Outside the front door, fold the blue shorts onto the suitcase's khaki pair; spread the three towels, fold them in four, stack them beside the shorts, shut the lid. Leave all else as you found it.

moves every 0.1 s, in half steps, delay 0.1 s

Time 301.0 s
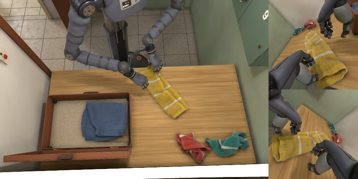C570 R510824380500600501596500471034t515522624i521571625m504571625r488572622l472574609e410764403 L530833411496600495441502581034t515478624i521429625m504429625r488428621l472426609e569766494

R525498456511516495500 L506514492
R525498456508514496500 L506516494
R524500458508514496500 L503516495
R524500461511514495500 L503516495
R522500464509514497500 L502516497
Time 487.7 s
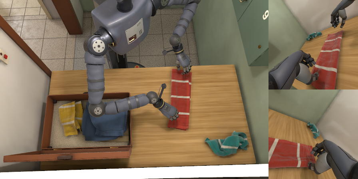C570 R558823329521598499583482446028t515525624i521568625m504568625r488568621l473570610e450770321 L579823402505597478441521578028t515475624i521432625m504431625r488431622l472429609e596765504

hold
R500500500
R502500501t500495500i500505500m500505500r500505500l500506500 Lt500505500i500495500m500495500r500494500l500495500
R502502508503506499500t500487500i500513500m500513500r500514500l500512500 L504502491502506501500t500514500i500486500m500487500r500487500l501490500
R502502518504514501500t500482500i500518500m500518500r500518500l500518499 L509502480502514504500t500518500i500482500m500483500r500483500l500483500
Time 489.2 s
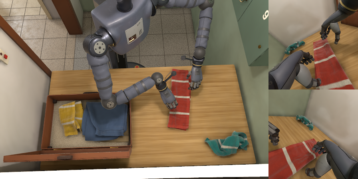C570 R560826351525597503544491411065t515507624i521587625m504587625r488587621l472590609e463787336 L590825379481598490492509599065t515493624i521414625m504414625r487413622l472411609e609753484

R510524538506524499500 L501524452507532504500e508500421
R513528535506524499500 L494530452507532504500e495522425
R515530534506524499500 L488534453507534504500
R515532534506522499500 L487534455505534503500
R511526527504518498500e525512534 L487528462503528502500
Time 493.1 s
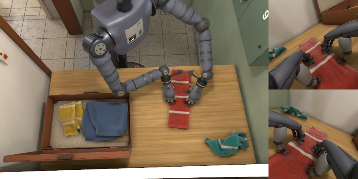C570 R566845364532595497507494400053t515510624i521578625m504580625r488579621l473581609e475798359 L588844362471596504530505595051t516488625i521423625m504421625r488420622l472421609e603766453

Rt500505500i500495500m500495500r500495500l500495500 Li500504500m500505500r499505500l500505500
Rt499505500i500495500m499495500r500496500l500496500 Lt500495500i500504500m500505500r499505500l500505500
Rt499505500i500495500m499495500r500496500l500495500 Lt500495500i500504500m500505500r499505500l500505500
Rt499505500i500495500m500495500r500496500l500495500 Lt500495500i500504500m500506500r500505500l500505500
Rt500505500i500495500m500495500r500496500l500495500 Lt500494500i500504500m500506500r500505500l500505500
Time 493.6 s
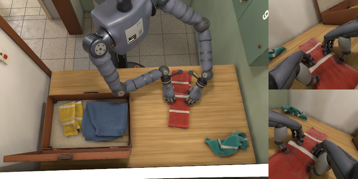C570 R566845364532595497507494400041t515516624i521570625m504574626r488572621l473575609e475798359 L588844362471596504530505595040t515483625i521430625m504427626r488426622l472429609e603766453

Rt500505500i500495500m500494500r500496500l500495500 L502504501500498500500t500494500i500504501m500506500r500505500l500505500
Rt500505500i500495500m500494500r500496500l500495500 Lt500494499i500504500m500506499r500505500l500505500
Rt500505500i500495500m500494500r500496500l500495500 Lt500494500i500505500m500506500r500505500l500505500
Rt499506500i500495500m500494500r500496500l500495500 Lt500494500i500507500m500506500r500505500l500505500
R499504502502500501500t499506500i500495500m499494499r500496500l500495500 Lm500505500r499505500l500505500
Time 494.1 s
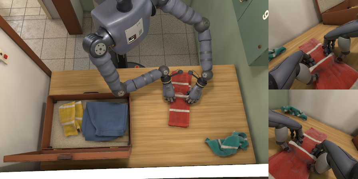C570 R566844364532595497507494400028t516522625i521563625m505567626r488567621l472567609e475798359 L588844362471596504529505595025t515476624i521436625m504435626r488432622l472437609e603766453

Rt499506500i500494500m499493499r499496500l500495500 Lt499494500i500506500m500506500r499505500l500505500
Rt500507500i500494500r499496500l500495500 Lt499494499i500507499m500506499r500505500l500505500
Rt500507500i500494500m500494500r500495500l500495500 Lt499493499i500507499m500506499r500506500l501505500
Rt500507499i500493499m500494499r500495500l500495500 Lt500493499i500507499m500507499r500506500l501505500
Rt500508499i499492498m500494499r500495500l500494500 Lt500494500i500506500r500506500l500505500
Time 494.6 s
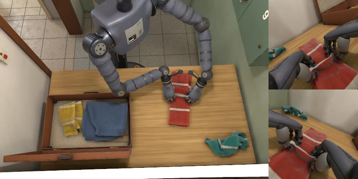C570 R567844364532595497507495400015t515529625i522556626m504561626r487561621l472559609e475798359 L588844362471596504529505595012t515470625i521444626m504441626r488439622l472445609e603766453

Rt500508499i499492498m500494499r500495500l500494500 Lt500498499i500507499m500506499r500506500l500505500
Rt499503499m500494499r500495500l500494500 Lt500498499i500508498m500507499r500506499
Rt500505499i500497499m500498499r500494500l501497500 Lr500507499
Rt501523492i499489495m500494497r500493500l501498500 Li500504499m500507499r500506499
Rt504539483i498480491m501490495 Lt501487497i499506498m500503498r500507500
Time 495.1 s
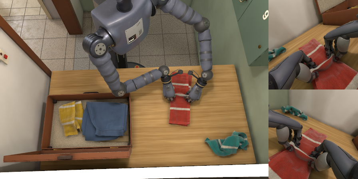C570 R567844364532595497507495400010t515529625i521552626m504556626r487553622l472550610e475798359 L588844361471596504529505595010t515473625i522448626m504447626r488446622l472451609e603766453

Rt506548473i497474486m501487493 Lt502470490i498516494m500507496
Lt505455479i497524488m501512493r501507497
Rt506545474i497473486m501487494r500498499l500499500 Lt506452474i496526486m501514492r501508496
Lt506453474i496526486
Rt506545474i497472486m501486494 Lr501505497
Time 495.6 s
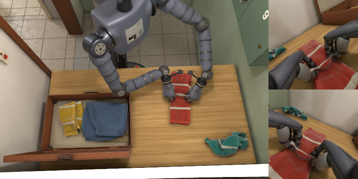C570 R567844364532595497507495400004t516535624i521553626m504556625r487549622l473550610e475798359 L588844361471596504530505595004t516468625i522450626m507448626r488452621l472451609e603766453

Li496527485m501515492r501505498
Ri496471485m499485493 Lt507453474i496528485m502516492
Rt505546473 Lr501504498
Lr501505498
Lm503516491
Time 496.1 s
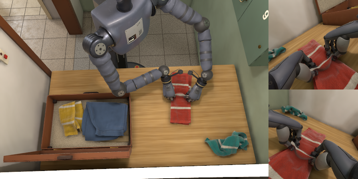C570 R567844364532595497507495400003t516535624i522552626m504555626r487547621l473549610e475798359 L588844362471596504530505595004t515468625i522450625m502449626r487454621l472451609e603766453

hold
hold
Re508488481
Re522472457
Re532458445
Re537452445
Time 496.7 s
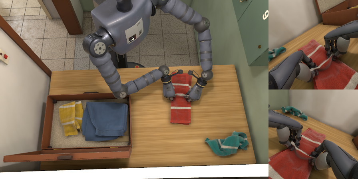C570 R567844364532595497507494400003t516535624i522552626m503555626r487547621l473549610e478795355 L588844362471596504529505595004t515468625i522450625m504449626r487455621l472451609e603766453

Re541448450
Re545446455
Re546442461
Re548440468
Re550436476
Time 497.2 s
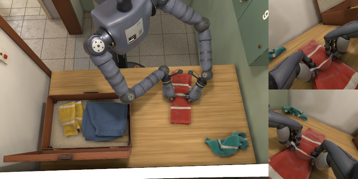C570 R567844364532595497507494400003t516535624i522552626m503555626r487547621l473549610e489781342 L588844362471596504529505595004t515468625i522450625m504449626r487455621l472451609e603766453

Re551434481
R497502498e541448489 L503504502
R497498498e521472495 L503500502
R496494499 L503496502
R497488501 L504490501
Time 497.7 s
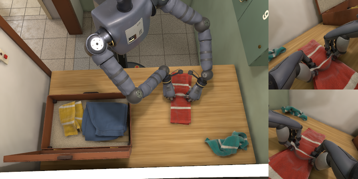C570 R567844364532595497507495400003t516535624i522552626m503555626r487547621l473549610e500768338 L588844362471596504529505595004t515468625i522450625m504449626r487455621l472451609e603766453

R498482499 L504482501
R498478499 L504478501
R497474501t506546473 L504474501e512478503
R497468501 L502468501
R498462499 L503460499
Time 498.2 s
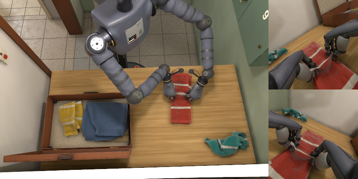C570 R566838364531595497507495400003t516535624i522552626m503555626r487547621l473549610e500765336 L588838362471596504529505595004t515468625i522450625m504449626r487455621l472451609e605763454

R498458499e505476486 L504456501
R497456501 L504454501
R497454501 L503454502
R499454502 L503452499t506452474
R498454499 L503452499
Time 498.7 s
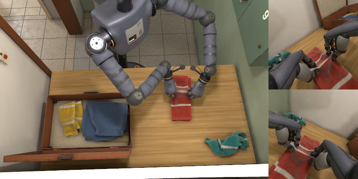C570 R566827364531595497507495400003t516535624i522552626m503555626r487547621l473549610e500760333 L588827362471596504529505596004t515468625i522450625m504448626r487455621l472451609e609757457

R498454499e502476489 L503450499
R497452501e503472488 L503450499
R497450501500498500500e502472489 L502450501m502517491e511468505
R496450499e499474487 L501448503500498500500
R494448498500498500500e499472487 L500444500
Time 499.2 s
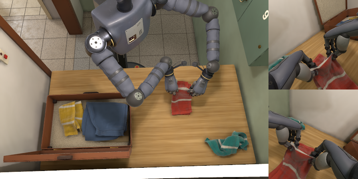C570 R566814364531595497508495400003t516535624i522552626m503555626r487547621l473549610e501754330 L588814362471596504529505596004t515468625i522450626m503448627r487456621l472451609e611750458

R494446498500498500500 L500444500500496500500
R496446499500498500500 L500442500
R496446499500498500500 L499442502
R494446498500496500500 L499442502501498498500
R494446498e500466490 L499444502501496498500
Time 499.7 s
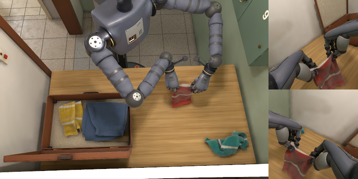C570 R565799364532595498509495401003t516535624i522552626m503555626r487547621l473549610e500747327 L587799362470595503527505596004t515468625i522450626m503448627r487456621l472451609e613743461

R494452498m502486493 L499450502
R496462499499498502500 L502460501500498500500t507452473
R497476501 L502474501
hold
hold
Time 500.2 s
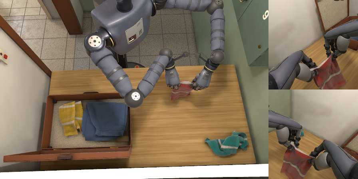C570 R564789364531595498512494401003t517535625i522552626m506555626r487547621l473549610e500740325 L586789362471596503525505597004t515468625i522450626m503448627r487456621l472451609e614738462

hold
hold
hold
hold
hold
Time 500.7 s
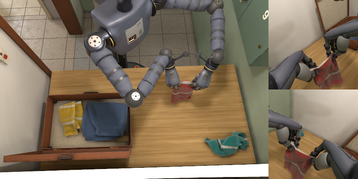C570 R564789363531595498512494401003t517535625i522552626m506555626r487547621l473549610e500740325 L586789362471595503525505597004t515468625i522450626m503448627r487456621l472451609e614738462

hold
hold
hold
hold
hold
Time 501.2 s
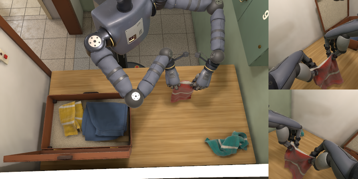C570 R564789363531595498512494401003t517535625i522552626m506555626r487547621l473549610e500740325 L586789362470595503525505597004t515468625i522450626m503448627r487456621l472451609e614738462

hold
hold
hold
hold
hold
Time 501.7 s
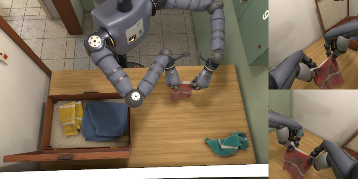C570 R564789363531595498512494401003t517535625i522552626m506555626r487547621l473549610e500740325 L586789362470595503525505597004t515468625i522450626m503448627r487456621l472451609e614738462

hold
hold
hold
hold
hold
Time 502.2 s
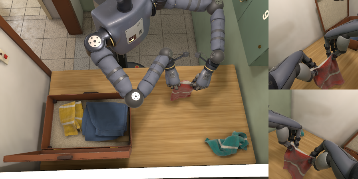C570 R564789363531595498512494401003t517535625i522552626m506555626r487547621l473549610e500740325 L586789362470595503525505597004t515468625i522450626m503448627r487456621l472451609e614738462

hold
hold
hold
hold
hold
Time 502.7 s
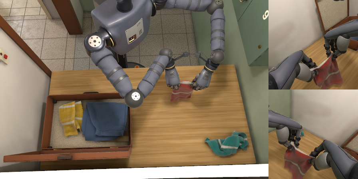C570 R564789363531595498512494401003t517535625i522552626m506555626r487547621l473549610e500740325 L586789362470595503525505597004t515468625i522450626m503448627r487456621l472451609e614738462

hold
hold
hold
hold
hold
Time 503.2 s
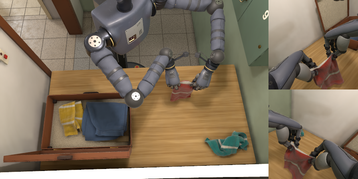C570 R564789363531595498512494401003t517535625i522552626m506555626r487547621l473549610e500740325 L586789362470595503525505597004t515468625i522450626m503448627r487456621l472451609e614738462

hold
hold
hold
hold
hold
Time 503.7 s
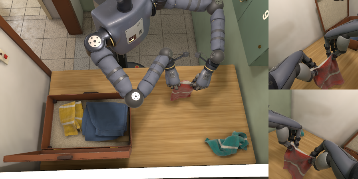C570 R564789363531595498512494401003t517535625i522552626m506555626r487547621l473549610e500740325 L586789362470595503525505597004t515468625i522450626m503448627r487456621l472451609e614738462

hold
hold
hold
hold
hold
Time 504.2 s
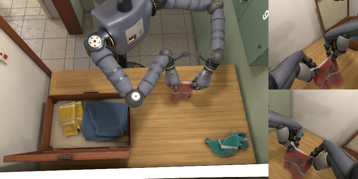C570 R564789363531595498512494401003t517535625i522552626m506555626r487547621l473549610e500740325 L586789362470595503525505597004t515468625i522450626m503448627r487456621l472451609e614738462

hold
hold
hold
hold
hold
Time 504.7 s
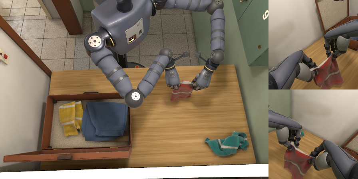C570 R564789363531595498512494401003t517535625i522552626m506555626r487547621l473549610e500740325 L586789362470595503525505597004t515468625i522450626m503448627r487456621l472451609e614738462

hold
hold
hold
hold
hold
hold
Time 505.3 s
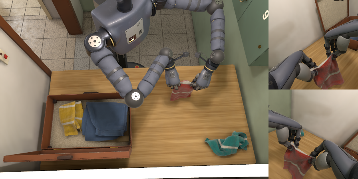C570 R564789363531595498512494401003t517535625i522552626m506555626r487547621l473549610e500740325 L586789362470595503525505597004t515468625i522450626m503448627r487456621l472451609e614738462

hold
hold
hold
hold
Rt504542477i497475487m499488494r500502501l499502500
Rt501523490i499494497m499499497r500510501l498510501
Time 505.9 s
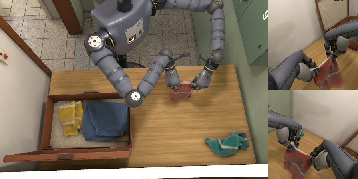C570 R564789363531595498512494401003t517535625i522552626m506555626r487547621l473549610e500740325 L586789362470595503525505597004t515468625i522450626m503448627r487456621l472451609e614738462

Rt499498498i499510499m499510499r499517501l499517501
Rt499489500i499516499m500514500r500518500l500518500
Rt498485501i499515498m500512500r501511499
Rt498486501i499512498m500508500r501508499l501506499
Rt500495500i500503500m500502500l501504499
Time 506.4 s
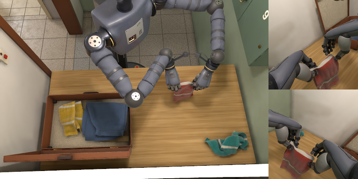C570 R564789363531595498512494401029t515525624i521569625m504570625r487566621l472569610e500740325 L586789362471596503525505597004t515468625i522450626m503448627r487456620l472451609e614738462

Rt500501500i500499501m500499500 L500498500
hold
hold
hold
hold
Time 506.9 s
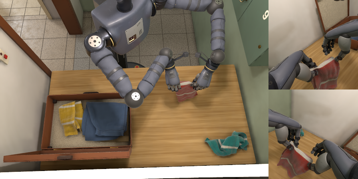C570 R564789363531595498511494401030t515524624i521570626m504570625r488570621l472572609e500740325 L586789362471596503525505597004t515468625i522450626m503448627r488456620l472451609e614738462

hold
hold
hold
hold
hold
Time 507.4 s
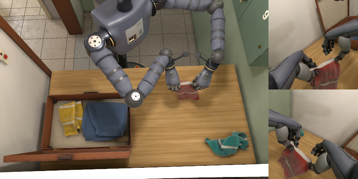C570 R564789363531595498511494401030t515524624i521570626m504570625r488570621l472572609e500740325 L586789362471596503525505597004t515468625i522450626m503448627r488456620l472451609e614738462

hold
hold
R499498502
hold
hold
